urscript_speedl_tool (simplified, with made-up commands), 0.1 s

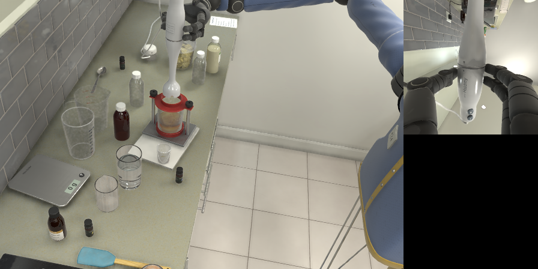R -24 677 1272, -42 -1 -91, 91 1 -42, 53, tips 0 -38 176, 15 37 178, -15 37 178. Base. Camera 2022, 6 66 75, 100 -8 0

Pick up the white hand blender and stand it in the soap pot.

speedl(in_tool([0.014, -0.002, -0.011, 0.00, 0.00, 0.00]), a=5)
rq_move(191)
set_thumb([0.000, 0.000, 0.000])
set_index([0.000, 0.000, 0.000])
set_middle([0.000, 0.000, 0.000])
set_base([0.000, 0.000, 0.00])
